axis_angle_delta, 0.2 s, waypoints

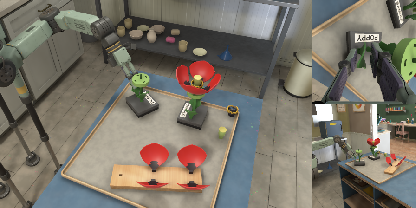R 692 260 95, 58 -9 -81, 71 -42 56, 26. Base. Camera 1169 -475 816, -33 64 -70, 89 46 0

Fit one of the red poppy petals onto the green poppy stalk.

position: 0.0 0.0 0.0; gripper: 2.7
base: 0.0 0.0 0.0
